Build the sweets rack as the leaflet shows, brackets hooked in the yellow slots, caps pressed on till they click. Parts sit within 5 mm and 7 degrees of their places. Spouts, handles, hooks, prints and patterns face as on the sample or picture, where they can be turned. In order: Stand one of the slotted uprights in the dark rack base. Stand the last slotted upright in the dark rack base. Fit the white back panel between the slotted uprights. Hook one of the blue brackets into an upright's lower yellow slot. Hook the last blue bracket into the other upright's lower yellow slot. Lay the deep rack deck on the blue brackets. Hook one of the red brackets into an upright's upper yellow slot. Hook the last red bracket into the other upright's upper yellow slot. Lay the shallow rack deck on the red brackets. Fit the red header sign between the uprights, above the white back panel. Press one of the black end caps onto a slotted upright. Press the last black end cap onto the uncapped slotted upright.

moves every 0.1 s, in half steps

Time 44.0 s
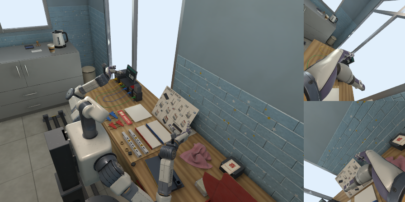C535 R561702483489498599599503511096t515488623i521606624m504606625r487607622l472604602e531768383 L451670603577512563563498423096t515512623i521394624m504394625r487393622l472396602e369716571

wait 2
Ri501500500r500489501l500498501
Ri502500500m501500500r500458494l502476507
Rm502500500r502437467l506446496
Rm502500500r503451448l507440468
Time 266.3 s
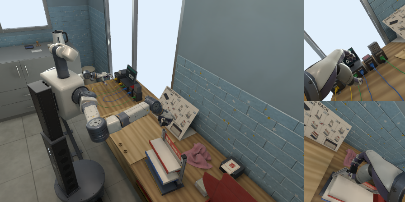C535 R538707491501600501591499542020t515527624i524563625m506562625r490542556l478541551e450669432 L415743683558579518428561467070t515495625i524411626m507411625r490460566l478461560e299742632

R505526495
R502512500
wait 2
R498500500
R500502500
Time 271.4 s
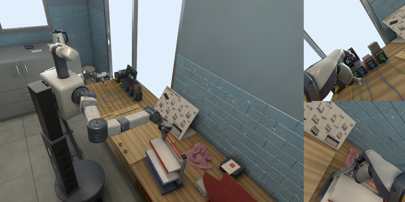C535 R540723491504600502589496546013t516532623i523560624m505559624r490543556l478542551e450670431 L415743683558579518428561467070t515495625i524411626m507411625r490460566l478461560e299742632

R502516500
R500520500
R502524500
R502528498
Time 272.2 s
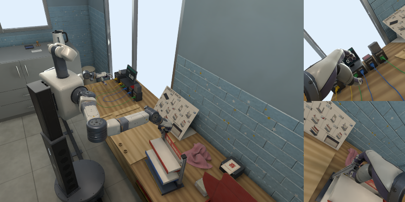C535 R539723492505600502588494546013t517531623i523560624m505559624r490544555l478542551e450670431 L414743683559579518428561467070t515495625i524411626m507411625r490460566l478461560e299742632

R502546498
R502550500
R504554499
R502558500
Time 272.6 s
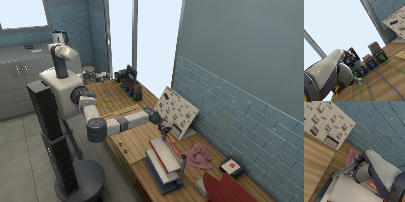C535 R540723491506600502588494547013t518531624i523559624m505558623r490544555l478542550e450670432 L414743683559579518428561467070t515495625i524411626m507411625r490460566l478461560e299742632

R510508498500500502500
hold
hold
hold
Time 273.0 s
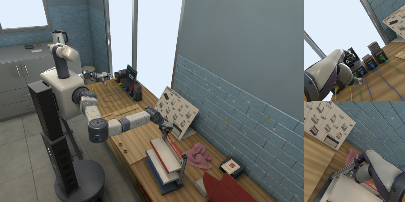C535 R541723491505600502588495547013t517531624i523560624m505558624r490544556l478542551e450670432 L415743683558579518428561467070t515495625i524411626m507411625r490460566l478461560e299742632

L498500500
hold
hold
hold
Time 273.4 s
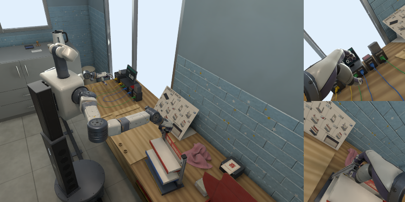C535 R540723491505600502588494547013t517531624i523560624m505558624r490544556l478542551e450670432 L415743683558579518428561467070t515495625i524411626m507411625r490460566l478461560e299742632

hold
R502502500
hold
hold
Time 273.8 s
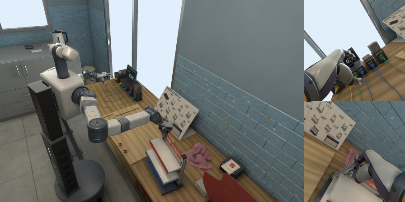C535 R540723491505600502588495547013t517531624i523560624m505558624r490544556l478542551e450670432 L415743683558579518428561467070t515495625i524411626m507411625r490460566l478461560e299742632

hold
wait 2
R502502500
hold
hold
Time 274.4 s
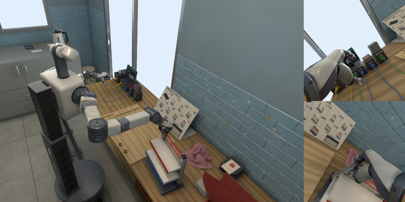C535 R540723491505600502588495547013t517531624i523560624m505559624r490544556l478542551e450669431 L415743683558579518428561467070t515495625i524411626m507411625r490460566l478461560e299742632

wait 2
R502502500500500500500t502526490i498489496m500489495
Rt501500500i500499500m500499500
Rt500498500i500502500m500502500
Rt500497500i500504500m500504500
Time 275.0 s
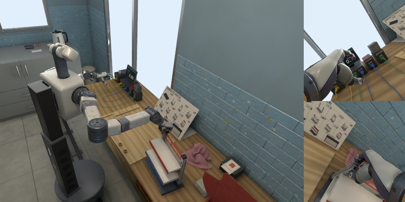C535 R540723491505600502588495547018t517528624i523561625m505560624r490543556l478542551e450669431 L415743683558579518428561467070t515495625i524411626m507411625r490460566l478461560e299742632

Rt499491499i500511500m500511500r500499502l500499501
Rt498486500i501515501m500515501r500498505l501498505
Rt498487500i501511501m501512501r500499504l501499504
Rt499496500r500497504l501498504
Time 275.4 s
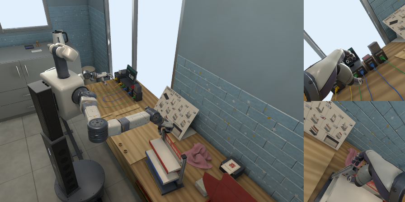C535 R541723491505600502588495547046t516514624i524576626m506575625r490542560l478540555e450669431 L415743683558579518428561467070t515495625i524411626m507411625r490460566l478461560e299742632

Rt499502500i500501500r500497505l501499504
Rr500498505
Rr500500505l500501503
Rr500501505l500500501
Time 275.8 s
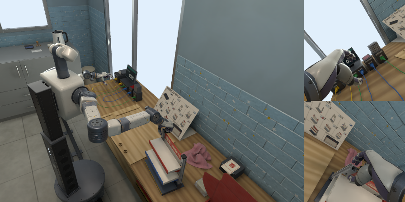C535 R541723491505600502588494547044t515517624i524576626m506576625r490539565l479539559e450669431 L415743683558579519428561467070t515495625i524411626m507411625r490460566l478461560e299742632

R500496502r500501505l500500501
R501486504
R501472504r500501503
R500458502r500501500
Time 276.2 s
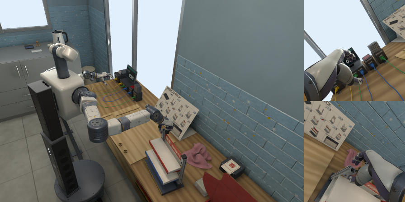C535 R541719492505600502588495547044t515517624i524576626m506576625r490540569l478539559e450669432 L415743683558579518428561467070t515495625i524411626m507411625r490460566l478461560e299742632

R500454498r500500498
R500458498
R502472500r500500498
R502488500
